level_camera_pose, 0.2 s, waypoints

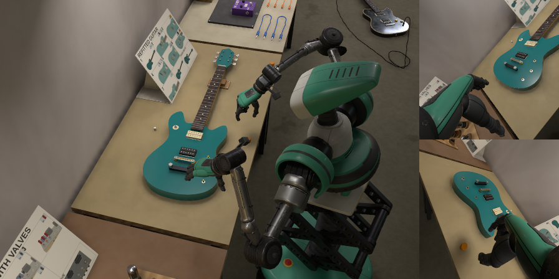R 122 1263 1291, 0 100 2, -96 1 -28, 36, tips 15 12 124, 15 83 125, 6 44 75, -10 41 66, -22 39 60. L -38 1142 861, 0 100 0, 84 0 -55, 96, tips 15 12 123, 21 -106 124, 4 -106 125, -13 -107 122, -28 -104 102. Base. Camera 1400, -2 74 68, 100 3 0
R531816573500600502404501472036t500500500i500500500m500500500r500500500l500500500 L491785465500600500584500445096t500500500i500500500m500500500r500500500l500500500 B500500500

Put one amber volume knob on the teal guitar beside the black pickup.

R532818571500600501422501437024t500508500i500491500r500500499 L491786465
